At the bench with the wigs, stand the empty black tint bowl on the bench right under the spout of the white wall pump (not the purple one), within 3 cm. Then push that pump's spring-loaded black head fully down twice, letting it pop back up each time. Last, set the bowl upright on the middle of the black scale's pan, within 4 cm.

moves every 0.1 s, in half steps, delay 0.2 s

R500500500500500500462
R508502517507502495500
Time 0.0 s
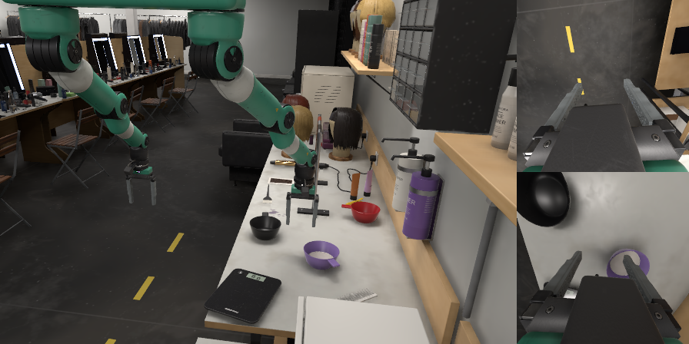C520 R544667571500600500599500485080e517562537 L394667608500600500599500485080e388562565

R519502541518506488500
R522506559526512483500e476538481
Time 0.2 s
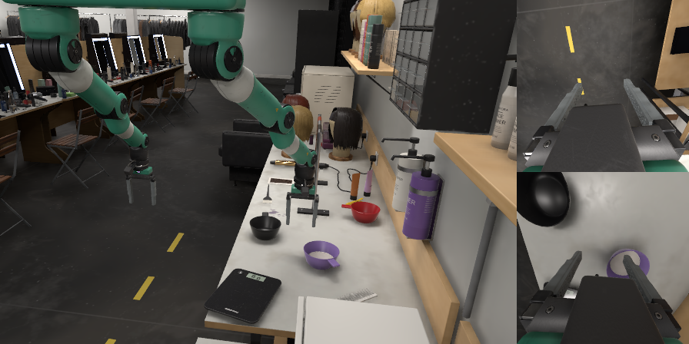C520 R544667571500600500599500485080e517562537 L394667608500600500599500485080e388562565

R518506565530518484500e464556469
R506506563532522486500e458560466
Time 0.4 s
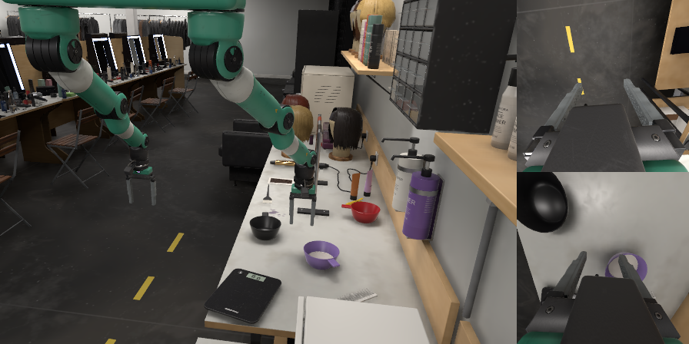C520 R546667574504600505599497483054e516563537 L394667608500600500599500485080e388562565

R494504560534526488500e453562461 Le500498502
R482502558537528493500e446566454
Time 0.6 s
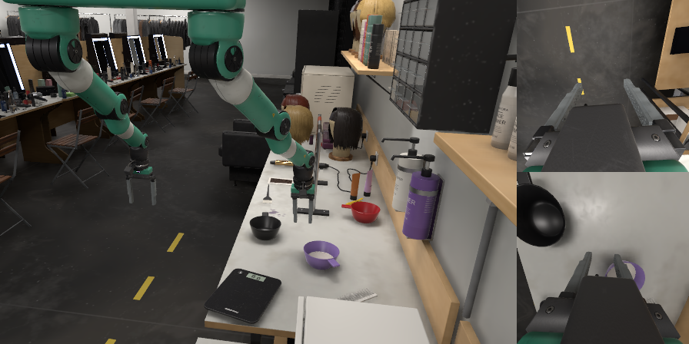C520 R547667580509599513597494478042e514567535 L394667608500600500599500485080e388563565

R469498548539530495500e437572441
R458490539540532499500
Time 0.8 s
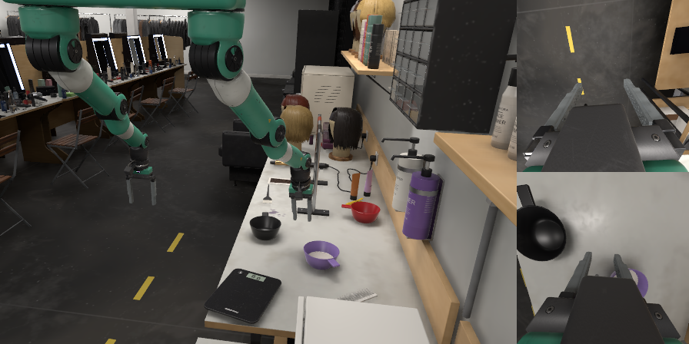C520 R547668585513597521595494470042e510571533 L394667608500600500599500485080e388563565

R448482527542532502500
R440476514542530506500
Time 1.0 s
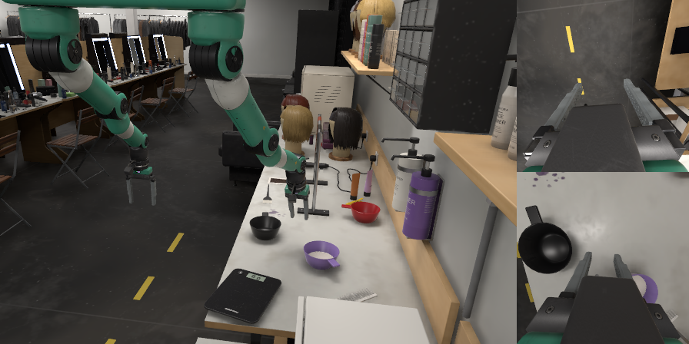C520 R545668589516594530592496462042e506577529 L394667608500600500599500485080e388562565

R431466501543530508500
R425458488543528512500
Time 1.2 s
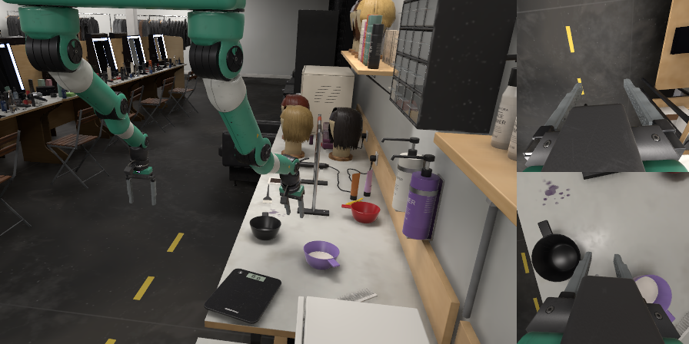C520 R542666591519591537589500455042e500582523 L394667608500600500599500485080e388562565

R421450475541526514500
R424448468536522515500
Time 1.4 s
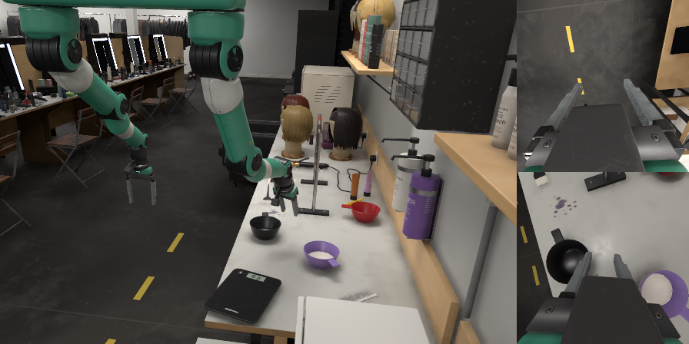C520 R536664591521587546585507448042e494587515 L394667608500600500599500485080e388563565

R445460472527516512500
R468478484
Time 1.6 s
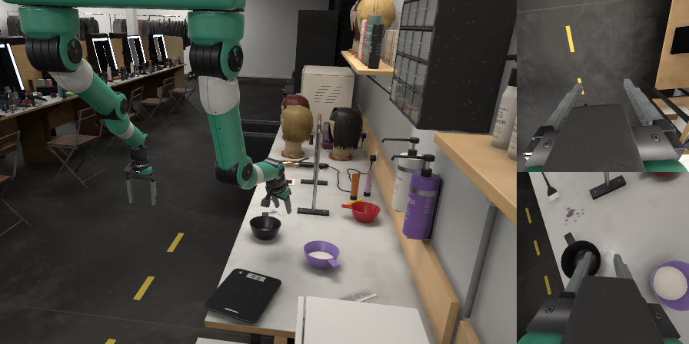C520 R528659589522580555579518442042e487591506 L394667608500600500599500485080e388563565

hold
hold
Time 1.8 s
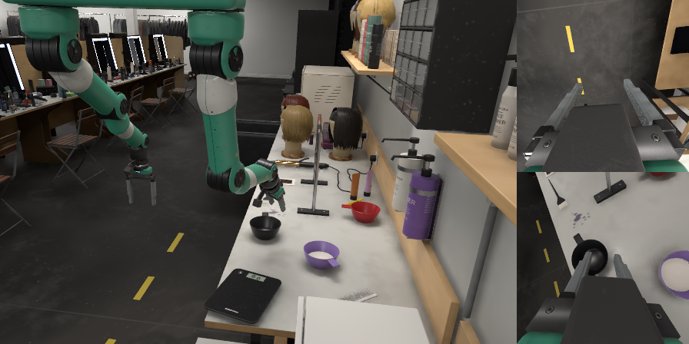C520 R524656587522577560576525440042e483593499 L394667608500600500599500485080e388563565

R500500500
hold
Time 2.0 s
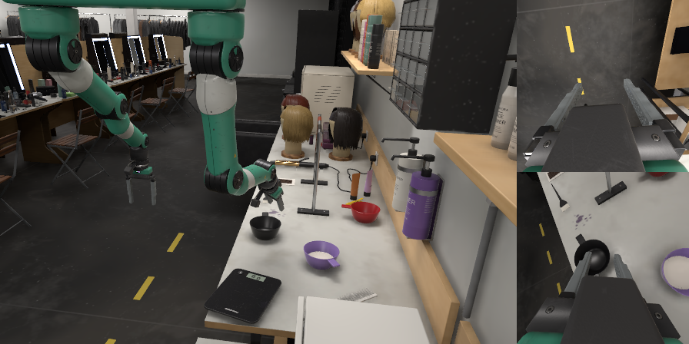C520 R523655586522576561575527440042e481593497 L394667608500600500599500485080e388563565

R500504500 L500504500e500502502
R500518500e500518500 L500518500e500516502
